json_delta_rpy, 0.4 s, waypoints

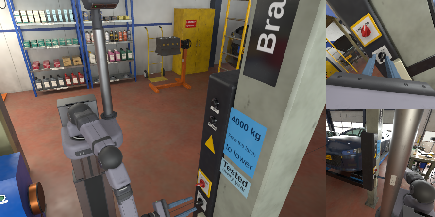R 473 372 910, -3 100 -3, 76 1 -65, 36. Camera 988 -21 1737, -79 38 -47, 43 90 1

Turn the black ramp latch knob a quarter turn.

{"arm": {"position": {"x": 1.1, "y": 33.5, "z": -14.2}, "rotation": {"roll": 0.9, "pitch": 4.5, "yaw": -2.4}}}
